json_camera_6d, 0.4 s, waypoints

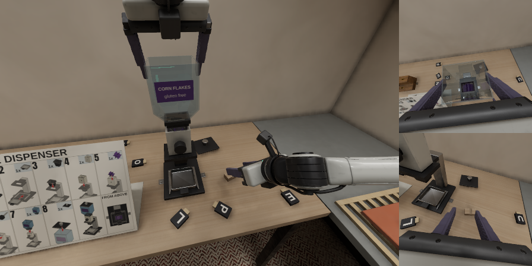R 135 124 541, -27 20 94, 92 -23 31, 58. L -69 -157 388, -11 34 93, 98 -12 16, 120. Base. Camera 560, 0 -80 -59
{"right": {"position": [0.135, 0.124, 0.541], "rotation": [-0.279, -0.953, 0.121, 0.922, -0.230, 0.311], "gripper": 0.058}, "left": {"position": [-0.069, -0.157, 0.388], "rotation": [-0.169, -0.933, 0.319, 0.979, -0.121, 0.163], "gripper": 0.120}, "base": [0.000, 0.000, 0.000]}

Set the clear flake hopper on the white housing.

{"right": {"position": [0.135, 0.124, 0.541], "rotation": [-0.279, -0.953, 0.121, 0.922, -0.231, 0.310], "gripper": 0.058}, "left": {"position": [-0.070, -0.149, 0.393], "rotation": [-0.170, -0.933, 0.319, 0.979, -0.122, 0.163], "gripper": 0.110}, "base": [0.000, 0.000, 0.000]}
